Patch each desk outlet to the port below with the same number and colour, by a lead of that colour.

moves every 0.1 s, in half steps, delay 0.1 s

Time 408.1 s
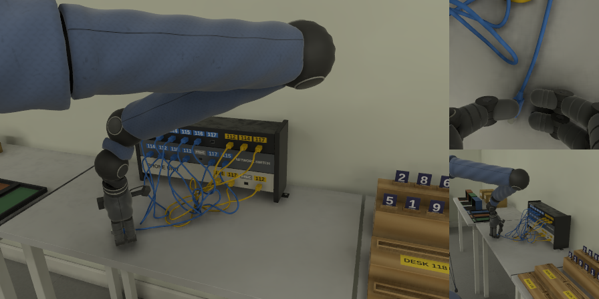C523 R423653467489594532535534413011t500483658i515516660m485516660e532528419

R496502506t500498503
R496502506
R496502506
R496504506t500497503
R496504506t500496503
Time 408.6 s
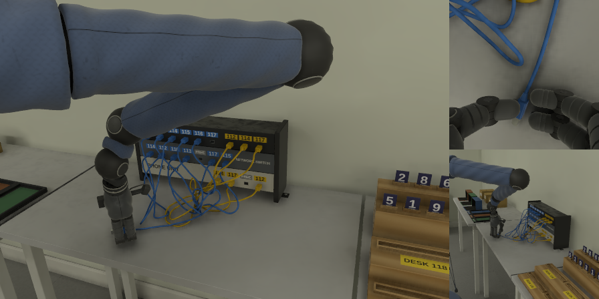C523 R422653469488594532535534413010t500484658i515516660m485516660e531528420

Rt500496504
R498504501t500496504
hold
hold
hold
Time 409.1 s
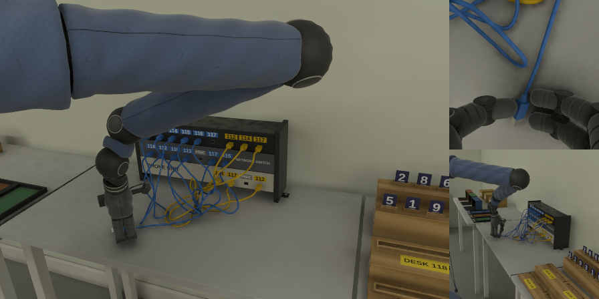C523 R422653470488594532535534413015t500479661i515516660m485516660e531528421

Rt500501500
Rt500502499
Rt500502498m500501501
R497492499502500499500t500502497
R497478499504502500500
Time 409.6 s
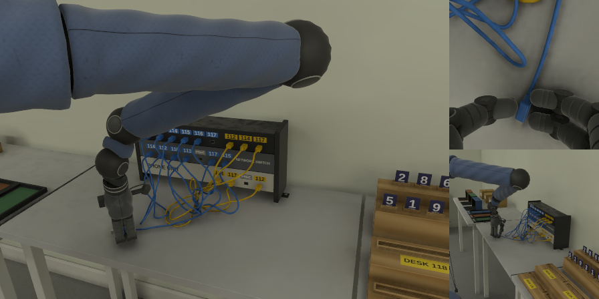C523 R422653470489594532535534413013t500481660i515516660m485516660e531528421

R499468503514506502500
R501468506528512507500
R502476510535516508500e544540414
R505480515534518507500e539548416
R503486516524512504500
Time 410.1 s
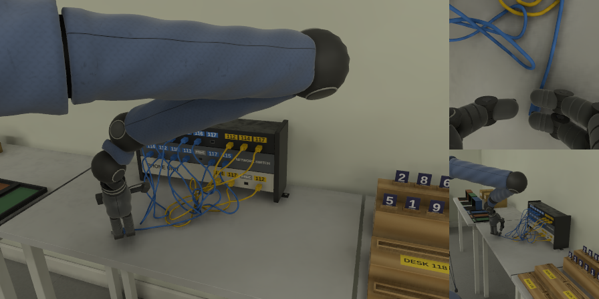C523 R423647472489586550526551418012t500482658i515516660m485517660e536531412

R502492508512506503500
R499496503
hold
hold
R497504499
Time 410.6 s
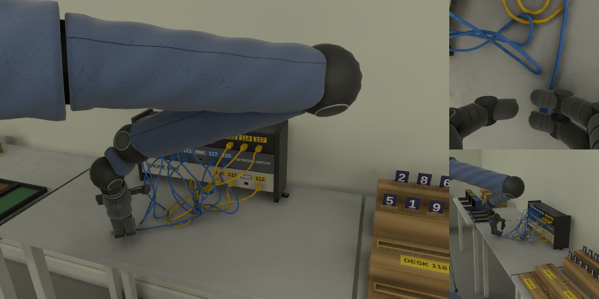C523 R423646474490581557521558421012t500482658i515516660m485517660e539536404

R497510499
R497514499
R497512497
R497508495
R498502492
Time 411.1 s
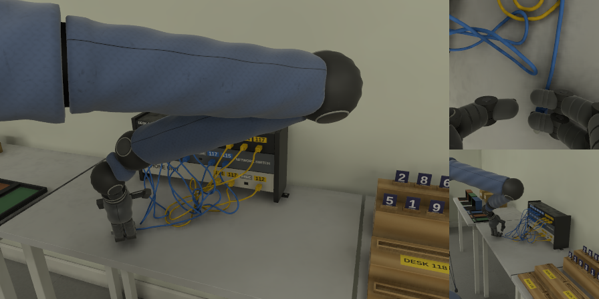C523 R423649474489581557521558421012t500482658i515516660m485515659e539539402

R498498492
R500496491
R500496491m500502501
R498498492m500501500
R499498494
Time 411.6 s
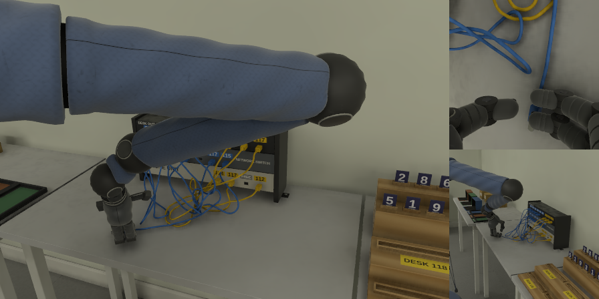C523 R424649472489581557521558421012t500482658i515516660m485517660e540539400

R499496494
hold
Rm500499500
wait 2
R495496504
R494492511
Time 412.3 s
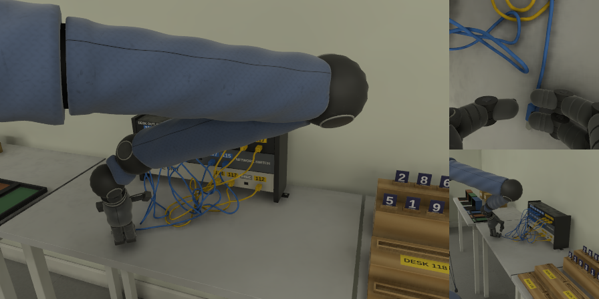C523 R424649471489581557521558421012t500482658i515516660m485516660e540540399

R494494516
R495498513
R497502508
R498504501
R497506499m500501500
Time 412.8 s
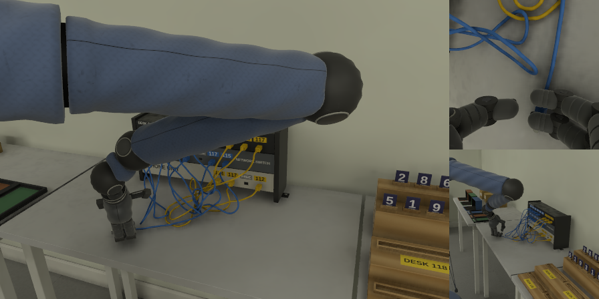C523 R423649474489581557521558421012t500482658i515516660m485515660e539539402

R497506499m500502501
hold
Rm500504503
Rm500505504
Rm500506504
hold
R498502496m500507505
R497502495m500508505
R498500492m500509505
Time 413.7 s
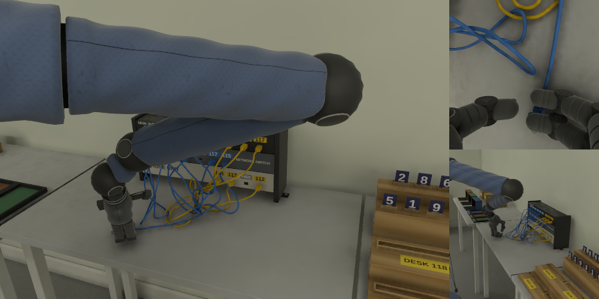C523 R423650474489581557521558421011t500482658i515516660m485513658e539540402

R498500492m500509505e504500489
R498502492m500508505e504502489
R498500492e505502487
R501500493e506502484
R501498493
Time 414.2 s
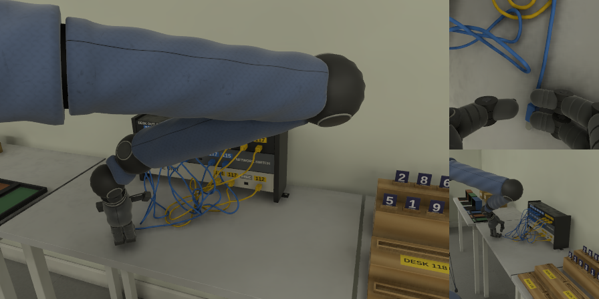C523 R423650472489581557521558421013t500482658i515516660m485519661e540540401

R499498494m500503502
R497498495m500501500
R497498495m500500499
Rm500499499
R497498499502500499500m500499499
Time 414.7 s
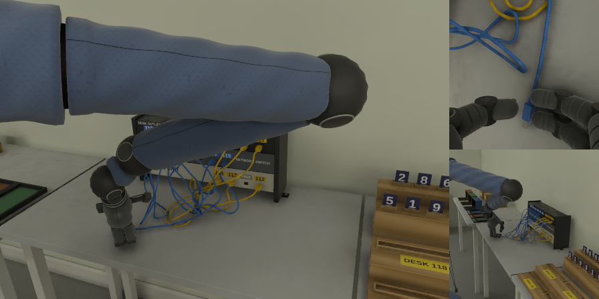C523 R424650470489581557521558421014t500482658i515516660m485520662e540540399

Rm500498499
Rm500498499
Rm500498499
hold
R497494499
R497488499
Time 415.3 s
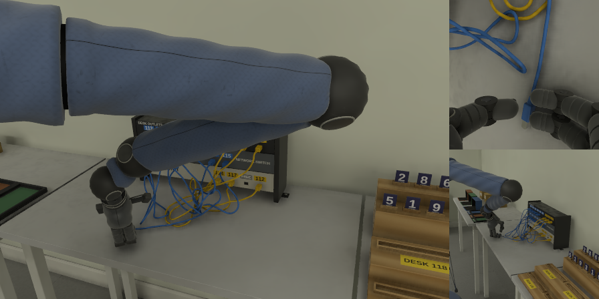C523 R424650470490581558521558422013t500482658i515516660m485517661e540540399

R496486506
R494490516
R494498520
R496504515
R496508506
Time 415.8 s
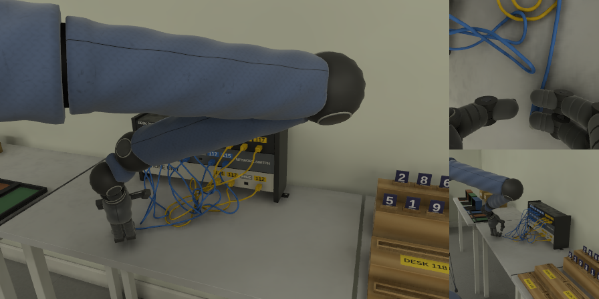C523 R423648473489581558521559422013t500482658i515516660m485517661e540539402

R498508501
R499506498
R497504495
R498502492
R500500491m500504503
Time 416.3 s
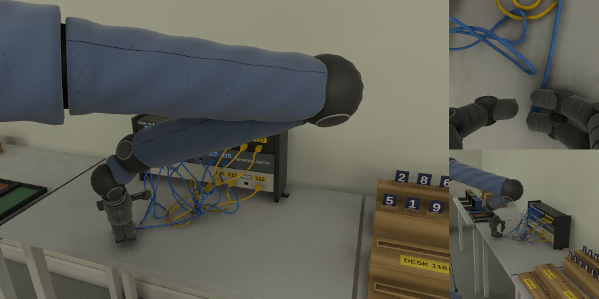C523 R423650474489581558521558422011t500482658i515516660m485514658e539540402

R499500494m500505503
Rm500505503
hold
Rm500504502
Rm500503502
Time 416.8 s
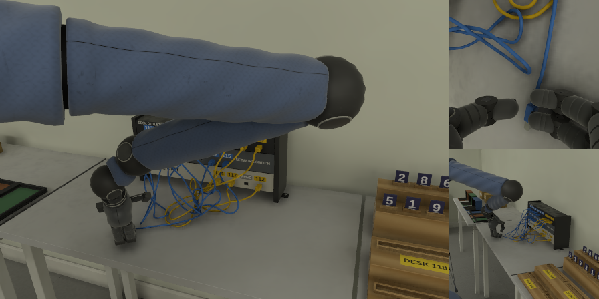C523 R423650472489581558521558422012t500482658i515516660m485517660e540541400

hold
R497486499499504498500t500495500i500505500m500508501
R497460497497510499500m500509501e488460541
R494442501496514500500t500493500i500507500m500508499e477448561
R492434502493518499500m500502499e468444583
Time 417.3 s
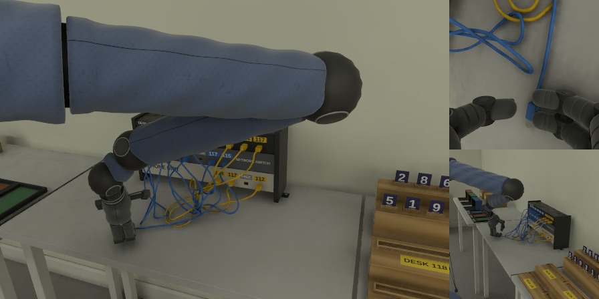C523 R424648472491581557520558421018t500480658i515519660m485521661e538537405

R494434501490520498500e453430603
R496432500490522498500m500498499e443414610
R499430503490526498500e430396611
R499426503490528498500
R499426503488530497500
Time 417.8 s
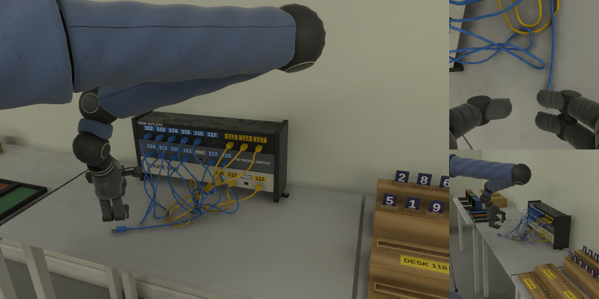C523 R423630472500585553504553415028t500474658i515524660m485524660e527518428

R503418501486534498500
R511400504483546501500e444370541
R528390507482556504500e469368505
R548392509478560506500e505386463
R571410511480562509500e536410429
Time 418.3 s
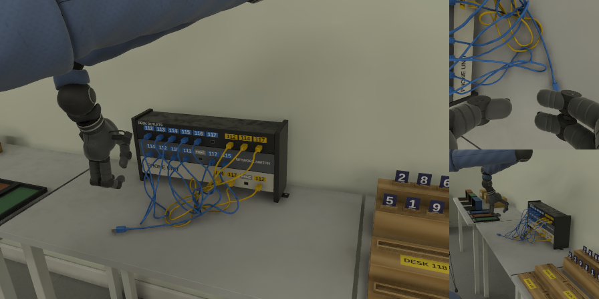C523 R427608473515591539472542414028t500474658i515524660m485524660e513488442

R591434511481562511500e550424411
R601454513482562513500e545424407
R606470515483564516500e545430400
R611480517489564518500e554472398
R615490515490564518500e568520403
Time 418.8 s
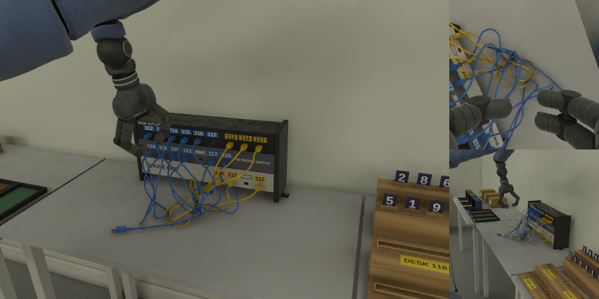C523 R451593476518598513424522439028t500474658i515524660m485524660e523466420

R619500514491564519500e568544407
R619504514494560520500e561546408
R621506515498560519500e554548411
R620506517501556517500e548550417
R619508520503554516500e540548424
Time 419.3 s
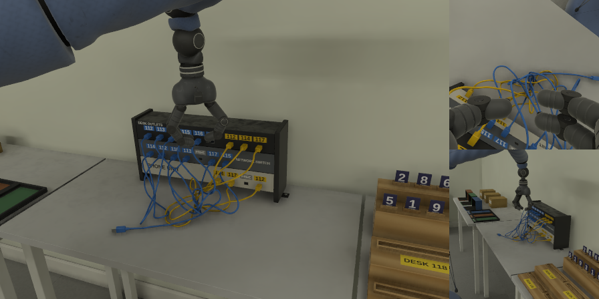C523 R483593480502600500401502489028t500474658i515524660m485524660e539474395

R618512527504550514500e531546442
R608520534505542511500e520536462
R585528547504534509500
R561530556505524506500
R533528553503512503500e498532529
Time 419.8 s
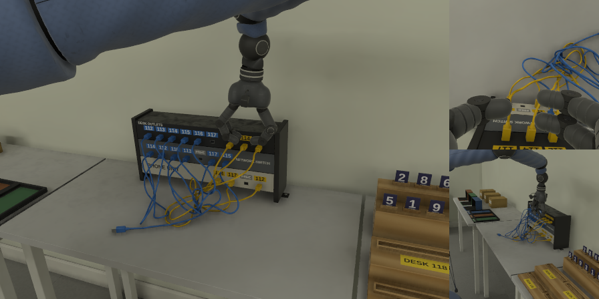C523 R512598488489599504406488531028t500474658i515524660m485524660e545484382

R517522541e496526530
R503510521
R498500505
hold
hold
